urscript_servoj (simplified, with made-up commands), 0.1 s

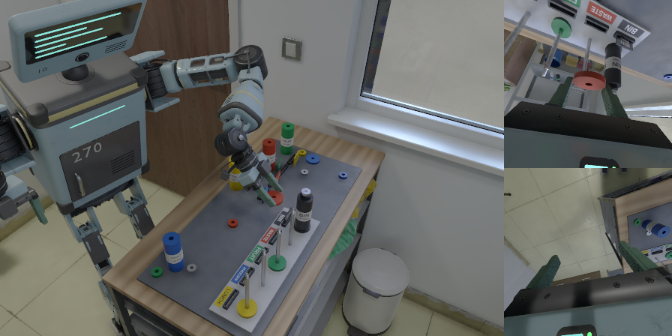R joints 125 68 -80 117 -72 108 -137, 375 -333 358, 9 1 -100, -17 99 0, 110. L joints 123 43 -118 109 57 -74 99, 568 277 203, 58 27 -77, -42 91 0, 54. Torso joints 489. Base. Camera 1141 -373 1025, -55 54 -64, 70 72 0
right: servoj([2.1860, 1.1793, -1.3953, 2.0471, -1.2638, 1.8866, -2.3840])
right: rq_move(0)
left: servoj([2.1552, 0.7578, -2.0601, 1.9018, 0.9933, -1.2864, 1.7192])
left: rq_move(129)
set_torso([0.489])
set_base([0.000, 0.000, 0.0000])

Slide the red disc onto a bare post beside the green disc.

right: servoj([2.1834, 1.1789, -1.3972, 2.0464, -1.2652, 1.8850, -2.3852])
left: servoj([2.1784, 0.7500, -2.0389, 1.7629, 1.0668, -1.1965, 1.5221])
left: rq_move(147)
set_base([0.000, 0.000, 0.0001])
